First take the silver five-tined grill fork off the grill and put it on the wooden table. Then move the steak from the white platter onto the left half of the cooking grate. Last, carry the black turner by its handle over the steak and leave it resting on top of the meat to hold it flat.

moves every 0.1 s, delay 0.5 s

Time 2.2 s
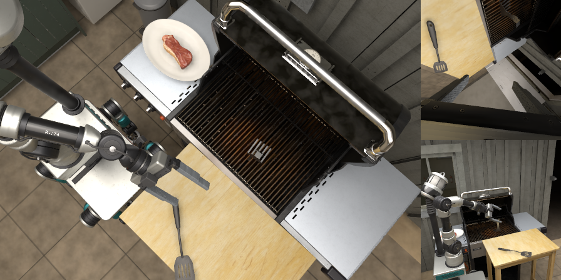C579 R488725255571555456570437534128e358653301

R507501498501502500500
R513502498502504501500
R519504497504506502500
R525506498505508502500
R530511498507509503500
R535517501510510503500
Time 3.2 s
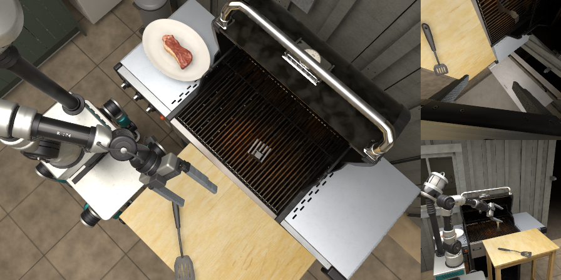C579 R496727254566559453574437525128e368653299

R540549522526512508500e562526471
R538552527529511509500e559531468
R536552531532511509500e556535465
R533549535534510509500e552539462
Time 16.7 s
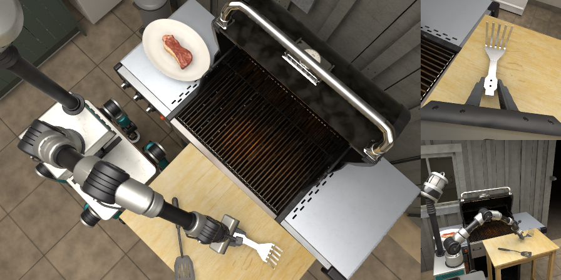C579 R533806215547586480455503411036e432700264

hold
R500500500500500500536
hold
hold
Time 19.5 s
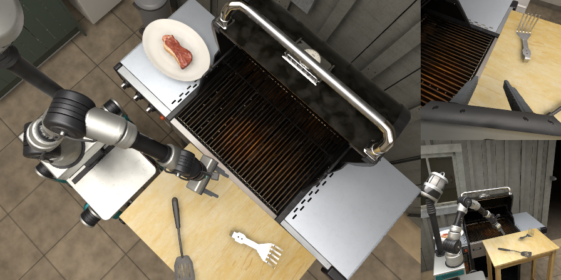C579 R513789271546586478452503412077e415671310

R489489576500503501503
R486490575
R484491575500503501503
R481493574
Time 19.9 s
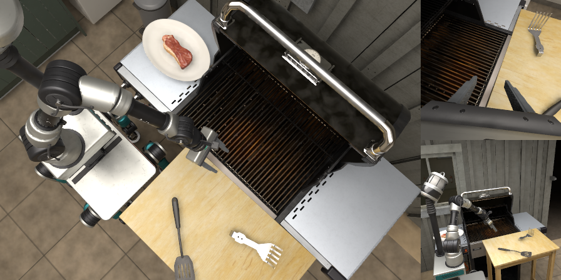C579 R512784295545586477450503413083e409671327

R480495571500502501500
R484497552
R491498529500501500500e493501507
R495499515500501500503e499498497
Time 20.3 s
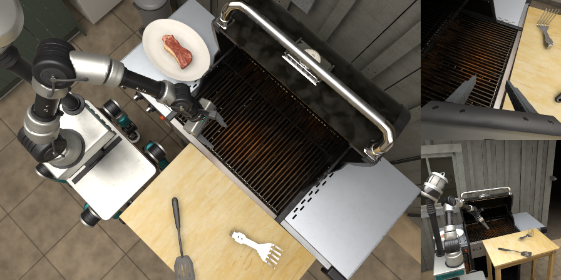C579 R508781319543587476448502415089e402672340

R491499526
R484499541500501500500
R484500540e492502509
Re498500501
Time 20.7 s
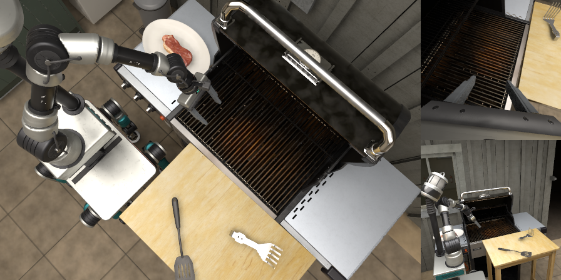C579 R503779339542587475446501416089e396674348

R495500512500501501503
R490500522e500499499
R482501539500501501500e495502506
R481501539e497501505
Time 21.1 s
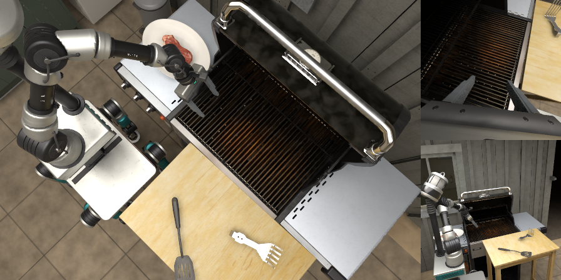C579 R500779348542587474445502416092e394674349

R488501526500501500500e501499499
R494500511500501500503e505497492
R491501518e503499497
R480502536501501501504e497504506
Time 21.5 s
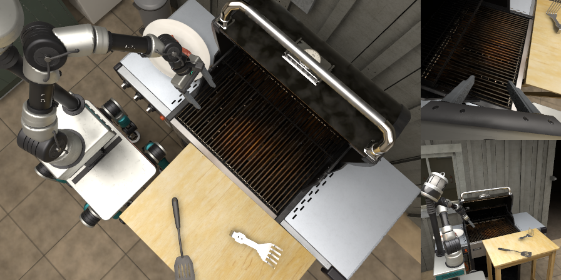C579 R497779355541587474444501417095e394674349

R470504555500502501500e497507512
R464505564500502501500e500510513
R463506566500502500500e504512514
R463508566500502500500e506515515
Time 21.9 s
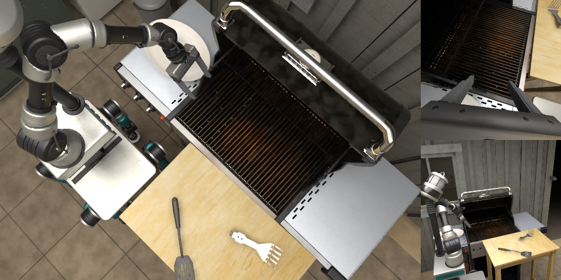C579 R493779363541587473444501417098e395674349

R463512567500502501500e510520518
R463515567e511525521
R464521564501502501500e513530523
R465526562e514535524
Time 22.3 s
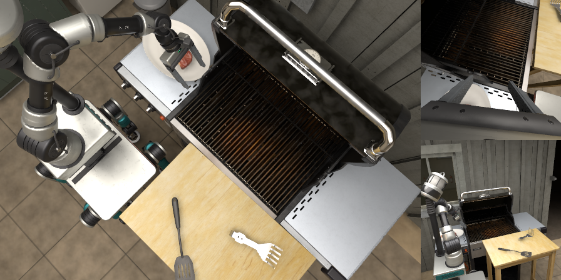C579 R484780379539588472442500418102e394676352

R469530555e513536524
R474531547e512536523
R480528536e509531519
R485523526e507525514
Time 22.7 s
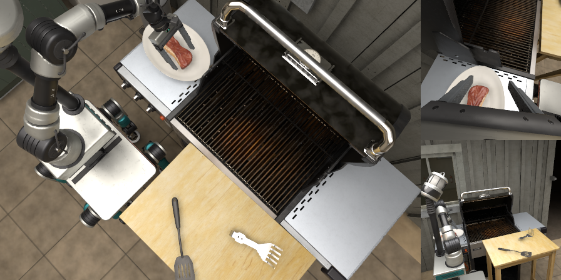C579 R472784400538588471440500420102e397684359

R491515516e505516508
Re503508504
R498503504
hold
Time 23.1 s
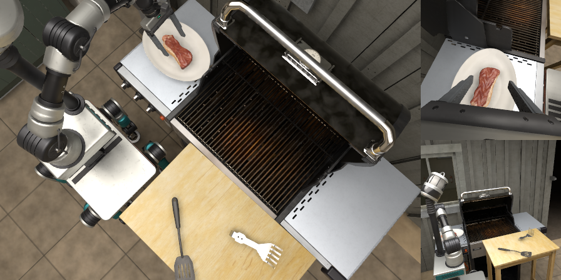C579 R463793417538588471439500420102e401695366

hold
R504511496
R508522492500499500500
R512533489
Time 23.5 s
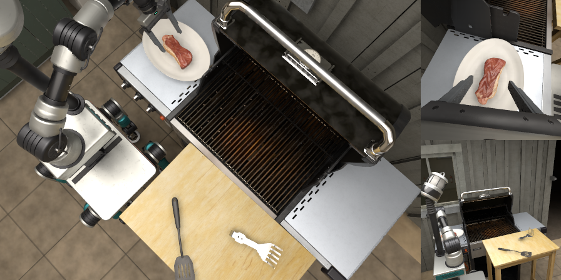C579 R460797423538588472440500420102e402699368

R513537489
R511534491
R509528493
R505518496
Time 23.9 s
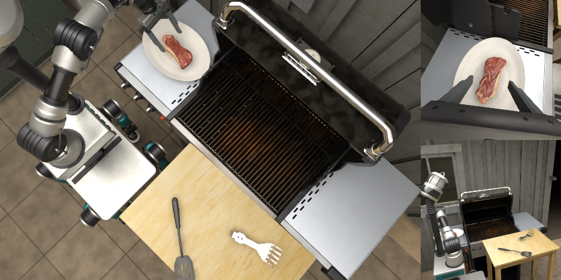C579 R460800422538588472440500420102e403700369

hold
hold
R501501500500500500460
R501502500500500500460
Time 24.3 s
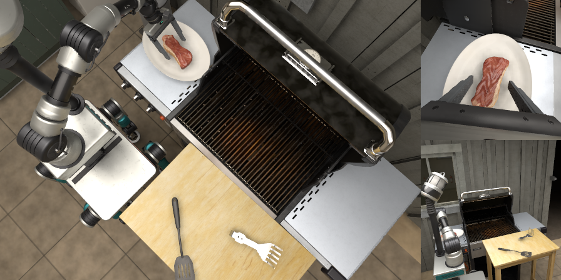C579 R464811419538588472440500420102e406704369

R501502500500500500460
R500502499500499500460
R500502500500499500490
R500502500500500500490
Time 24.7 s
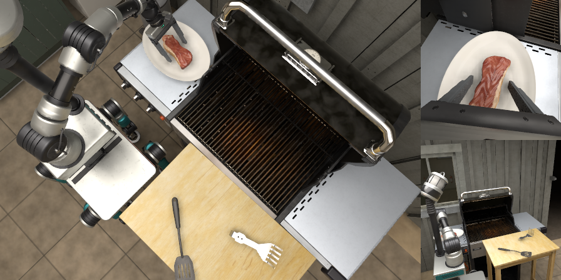C579 R465813418538588472440500420091e406705370

R500502500500500500490
R500502500500500500490
R500502500500500500490
R500502500500500500490
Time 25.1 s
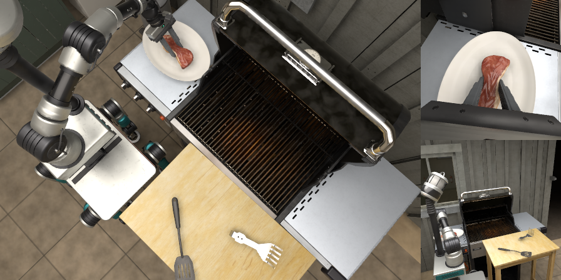C579 R465813419538588472441500420048e406705370

R500502500500500500490
R500502500500500500490
R500502500500500500490
R500502500500500500490
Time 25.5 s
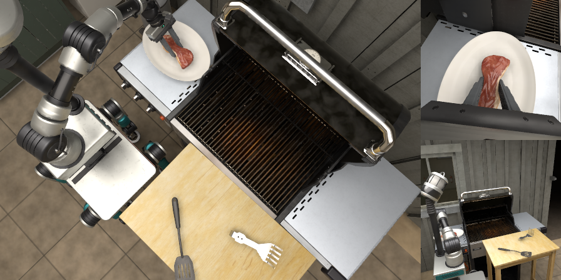C579 R465813418538588472440500420040e406705370

R500502500500500500490
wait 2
R500492500
R500480499
R500465497
R499454494
R499452489
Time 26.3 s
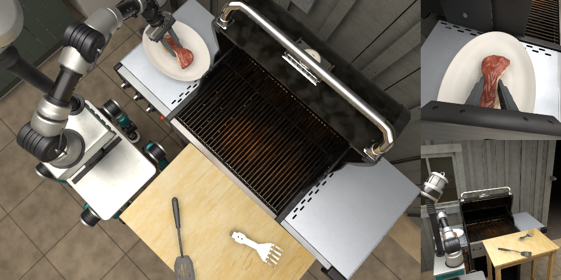C579 R465813418538588472440500420037e406705370

R498457486
R499466485
R499476487
R499485491
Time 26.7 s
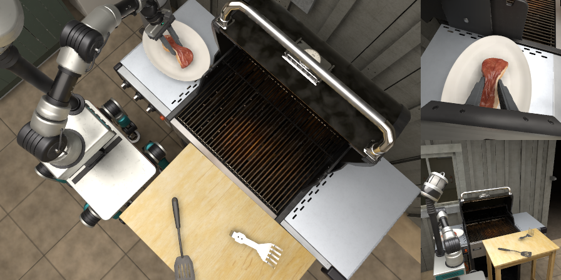C579 R465805418538588472440500420036e405700367

hold
R499497498500500500490
hold
R500499500500500500490
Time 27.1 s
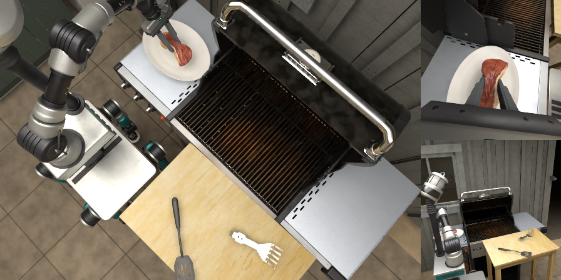C579 R465793413538588472440500420036e403691362

R500499500500500500490
R500499500500500500490
hold
hold
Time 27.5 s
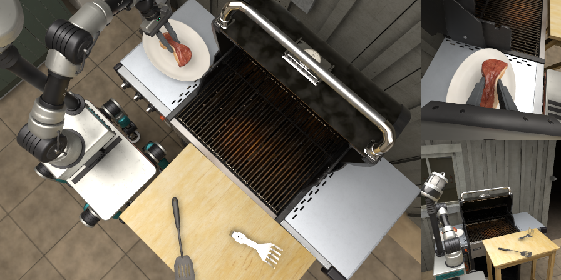C579 R464791412538588472440500420034e403690361

hold
Re505501497
Re509502495
Re513503493
R500499497
R498498487500499500500e508491486
R496497474500498500500
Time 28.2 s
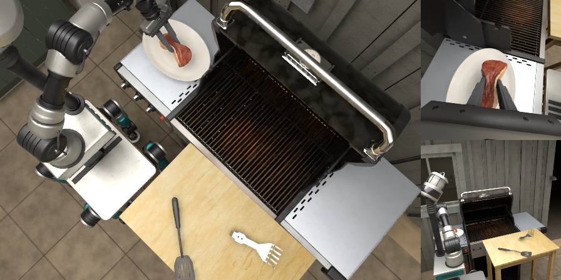C579 R464791412538588472440500420032e403690361

R493496456500496500500
R491496442500493500500
R490496432500490500500
R492495428500487500500
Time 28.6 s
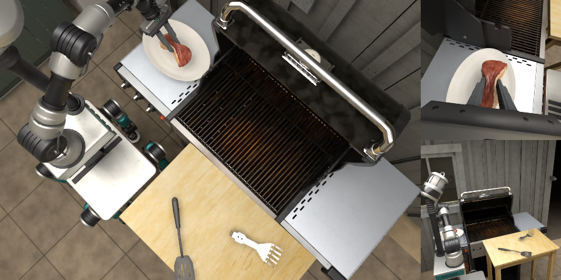C579 R464791412538588472440500420032e406690358

R496496427499486501500
R503497427499485501500
R513499429499484501500
R524500433499484500500
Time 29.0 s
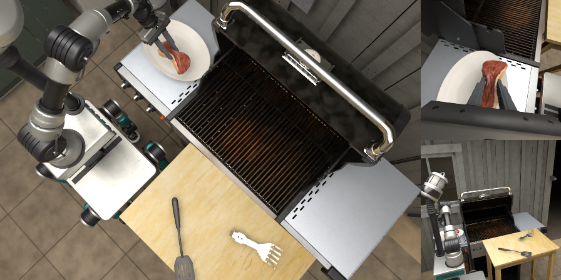C579 R462790399540588475445501417032e404678347

R536501439500484500500
R546502445500484500500
R554503451500484500500
R560503457500484500500
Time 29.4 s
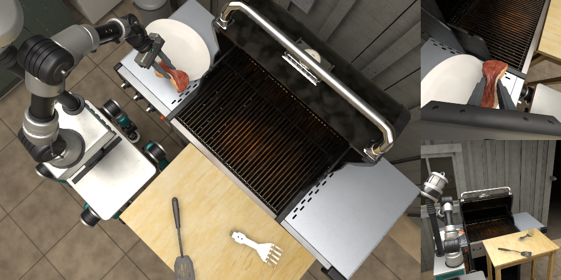C579 R462789376543588481459501409032e398666331

R564502464500484499500
R568501470500484499500
R570501477500485499500
R571504483500486499500
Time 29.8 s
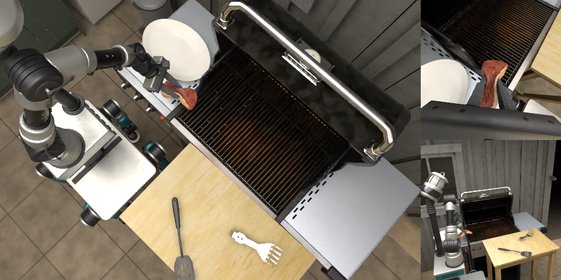C579 R473790357546588489476501403032e399663321

R564515488500489499500
R554526491
R538536495
R524540497500498499490
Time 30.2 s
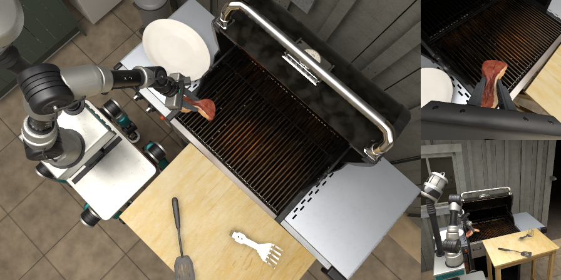C579 R493791346547588497493500400031e409667313

R513538499
R505534500
R502527500
R500520501
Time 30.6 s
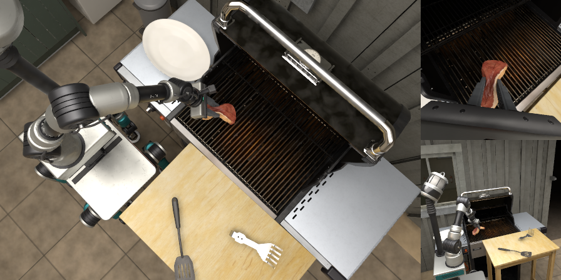C579 R513796341547588502504500400031e423677308

R500512500
hold
R500503500
hold
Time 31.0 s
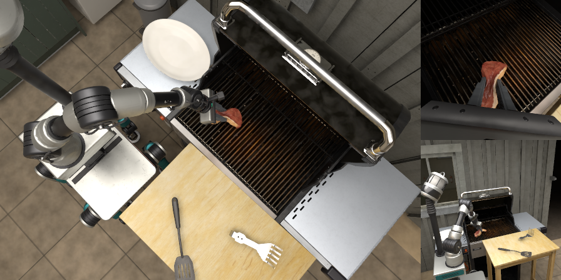C579 R518808341547588503505500400030e429683312

hold
hold
R499501500500500500540
R499501500500500500540
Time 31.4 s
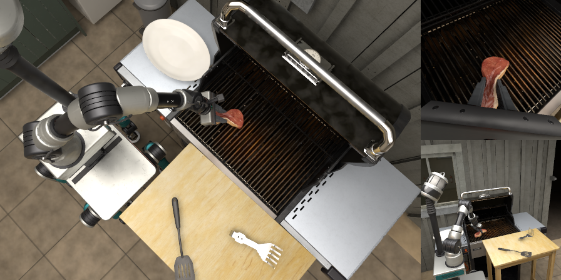C579 R518812341547588503505500400030e430685314

R500500500500500500540
R500500500500500500529
hold
R500500500
hold
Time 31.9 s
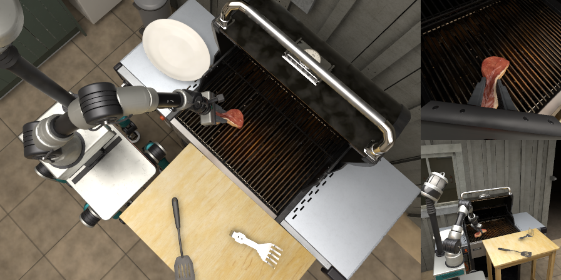C579 R518812341547588503505500400052e430685314

hold
hold
hold
hold
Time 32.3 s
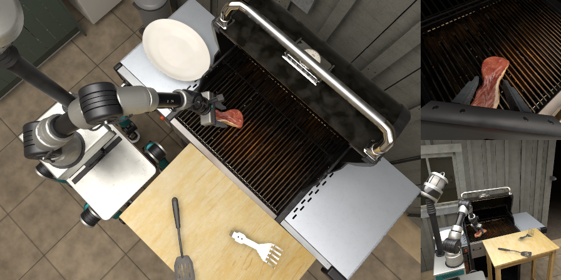C579 R518813341547588503505500400070e430685314

hold
R497489499
R492476498
R485460493
R478450485500501500500
R472450472500505500500
R468455460500509501500
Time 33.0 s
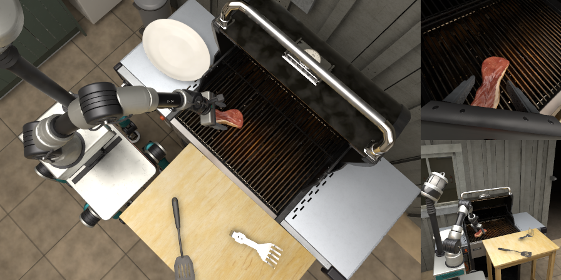C579 R518812341547588503505500400092e430685314

R469466454500515501500
R472477451500520502497
R475487452500524502500
R477493453500526502495
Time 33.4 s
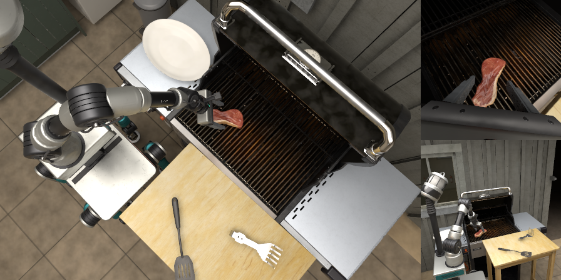C579 R513800338548588503505500400092e421675308

R479496454500526502500e486492499
R479498454500526502500e489494498
R479499454500526502500e491495497
R479499454500526501495e493495497
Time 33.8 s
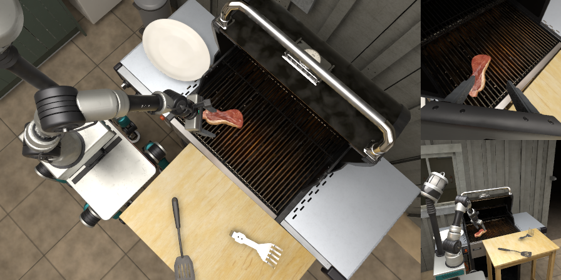C579 R504790324547588495488501401089e409666304

R479499455500526501500e494496497
R479499454500526501500e495497497
R479500455501526501500
R479499455501526501495
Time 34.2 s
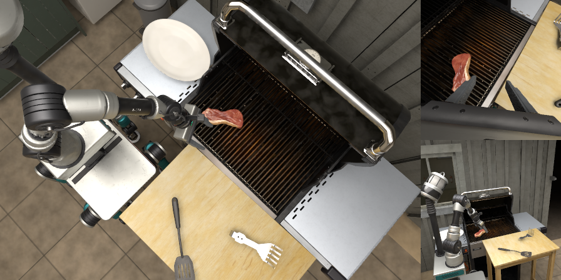C579 R497788310542589483461501408086e405664304

R478499455501526501500
R478499455501526502500
R478501456501525501500
R478502456501525501496
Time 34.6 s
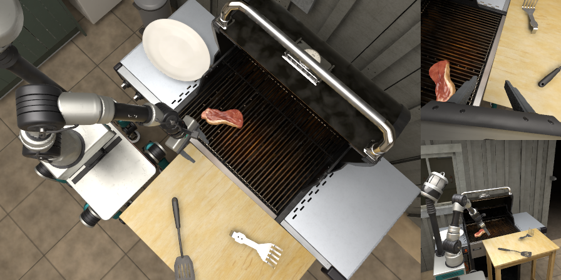C579 R490788295535590473437501422081e403663303

R478504456501525501500
R477507456501526501500
R476512452501524501500
R475518449500521501500
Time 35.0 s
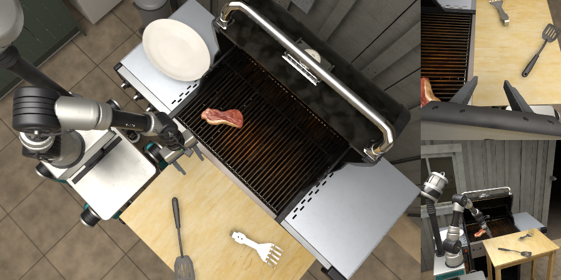C579 R483788281525591465418501443076e402662301

R477523452500515500500
R480526458
R485524469500504500500
R489520478
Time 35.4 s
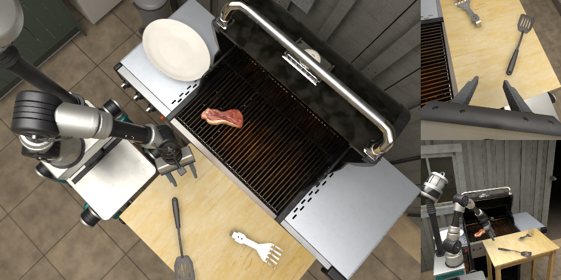C579 R476789268514591461405501468072e404663298

R494512487
hold
hold
R500501499
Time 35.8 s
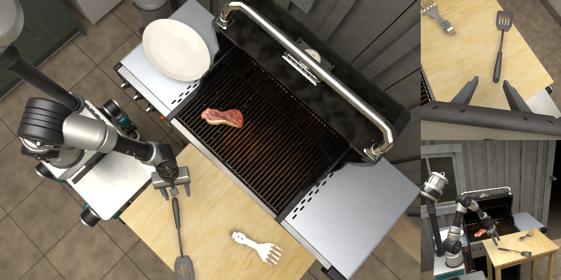C579 R469796253507591460401501484072e408666295

hold
hold
R500509496
R501518493
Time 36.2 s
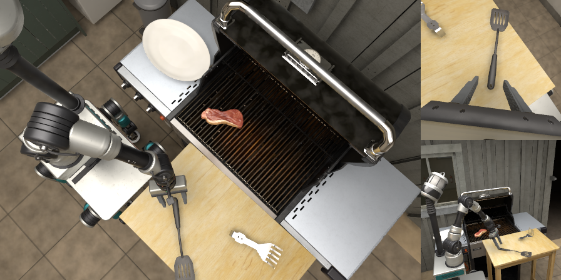C579 R467800249507591460401500484072e410667293

R501523490
R501522491
R500514494
R500508497
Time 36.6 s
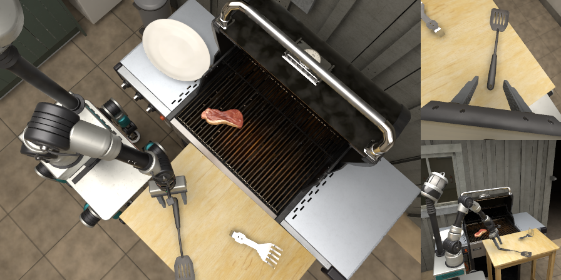C579 R467801248507591460401500484072e410667293

hold
R500501500500500500460
R500500500500500500460
R500500500500500500460
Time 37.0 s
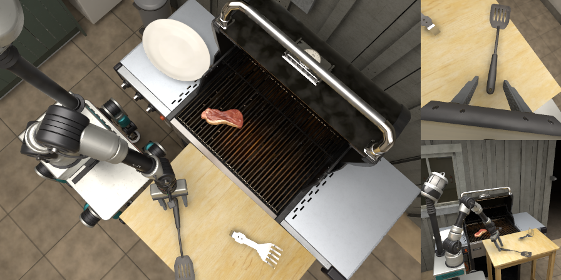C579 R467807245506591460401500484072e415671293

R500500500500500500460
hold
hold
hold
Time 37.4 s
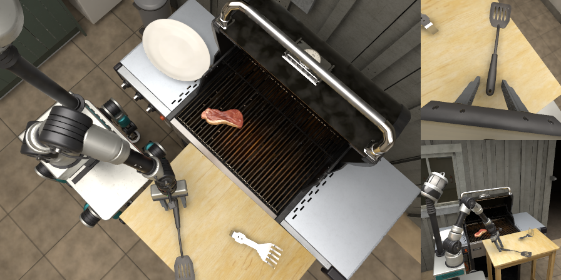C579 R467808245507591460401500484041e416671293

hold
R500491500
R500481501
R500472504
R501469508
R501474510
R501480510
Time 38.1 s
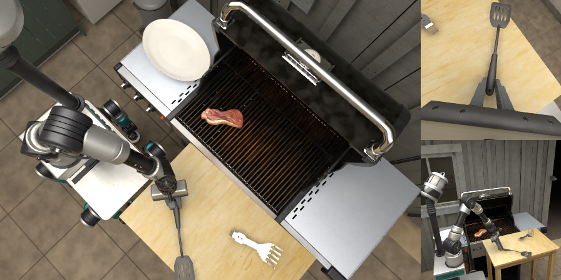C579 R467808245507591460401500484024e416671293

R501488507
hold
hold
hold
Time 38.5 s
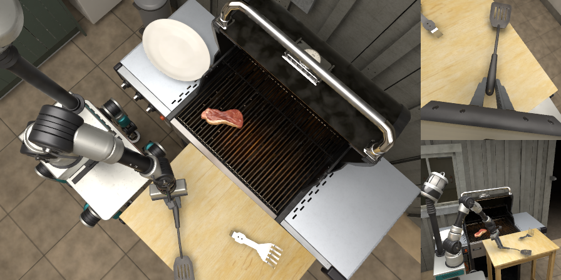C579 R468800247507592460401500484024e409666293

R500499500
hold
R500499502
R501498511499499500500
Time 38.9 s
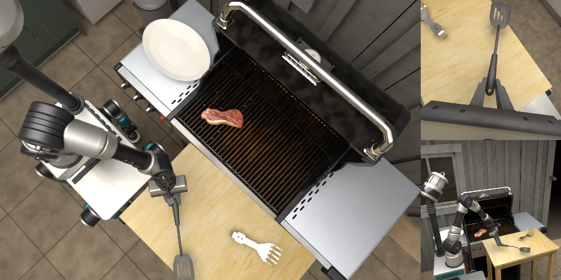C579 R468796249507592460401500484024e407665293

R502496524499497500500
R504495541499492500500
R506495554499486500500
R507497559499481500500
R508498558499477500500
R507500557499476500500
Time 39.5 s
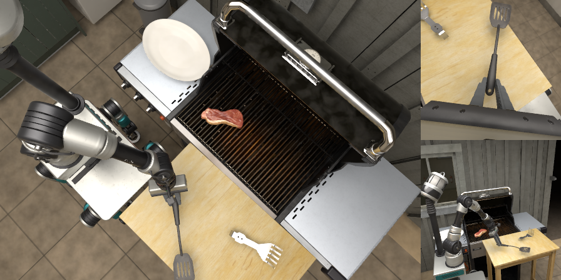C579 R468796250507591460401500484024e407665295

R507500555499475499500
R507500556499475499500
R507501556499475499500
R507501556500475499500
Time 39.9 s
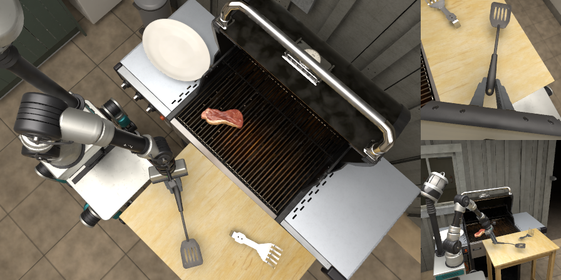C579 R470795266513591461405500469024e403663301

R507501556500475499500
R507501556500475499500
R507501556499475499500
R506501557499474499500
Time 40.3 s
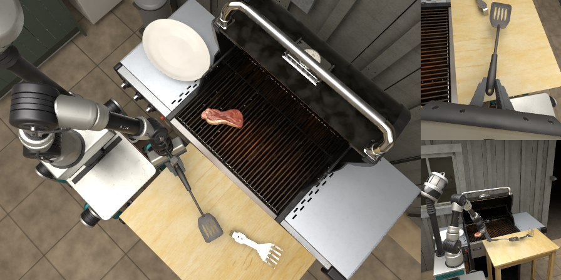C579 R472795284524590464417500445024e400661306

R506501556499474499500
R506501557500475499500
R506501557500475499500
R506504558500475499500e507504509
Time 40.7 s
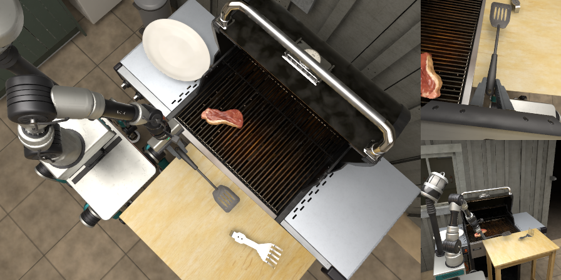C579 R475795301533590472435501424024e399661309

R506508559500476499500e511507512
R505517555500480499500e516512518
R504525548500485499500e520516525
R503531536500491499500
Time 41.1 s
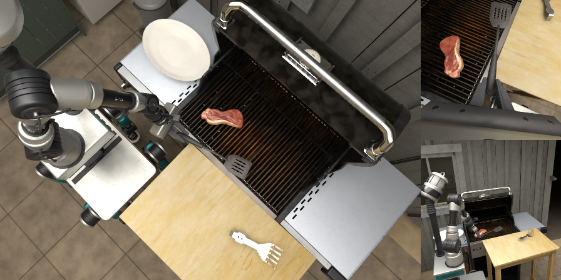C579 R477796319540590482458500409024e399661313

R502532524
R501529513
R500522507
R500513503
